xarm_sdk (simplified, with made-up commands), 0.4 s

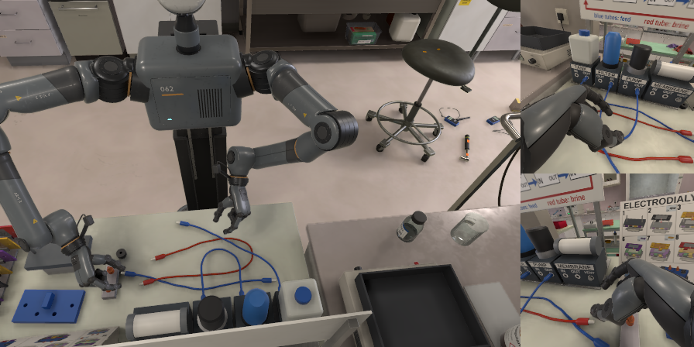R 491 -266 953, 6 68 -73, 100 -9 0, 19, tips 26 20 124, 26 72 125, 6 40 65, -13 38 59. L 363 59 979, 27 -58 -77, -85 -53 10, 19, tips 26 -20 124, 26 -71 125, 6 -40 65, -13 -38 59. Base. Camera 918 36 1937, -61 14 -78, 15 99 6
right.set_servo_cartesian([490.5, -265.6, 953.2, -180.0, -42.7, 84.7])
right.set_gripper_position(170)
right.move_thumb(25.9, 20.4, 124.1)
right.move_index(25.8, 71.9, 124.7)
right.move_middle(5.6, 40.2, 64.6)
right.move_ring(-13.0, 37.7, 59.0)
left.set_servo_cartesian([363.5, 59.1, 978.9, 172.5, -38.9, -53.4])
left.set_gripper_position(166)
left.move_thumb(25.9, -20.4, 124.2)
left.move_index(25.8, -71.4, 124.7)
left.move_middle(5.6, -40.0, 64.9)
left.move_ring(-13.0, -37.6, 59.1)
base.move(0.0, 0.0, 0.0)

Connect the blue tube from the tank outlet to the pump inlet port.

right.set_servo_cartesian([490.2, -265.4, 953.1, -179.9, -42.7, 84.7])
right.set_gripper_position(169)
right.move_thumb(26.0, 20.5, 124.0)
right.move_index(26.1, 71.5, 125.1)
right.move_middle(5.6, 40.3, 64.5)
right.move_ring(-12.7, 37.7, 58.9)
left.set_servo_cartesian([327.0, 20.2, 971.7, 175.1, -40.4, -71.9])
left.set_gripper_position(168)
left.move_thumb(25.8, -20.5, 124.2)
left.move_index(25.8, -71.5, 124.7)
left.move_middle(5.6, -40.0, 64.8)
left.move_ring(-12.7, -37.6, 59.8)
base.move(0.1, 0.0, 0.0)
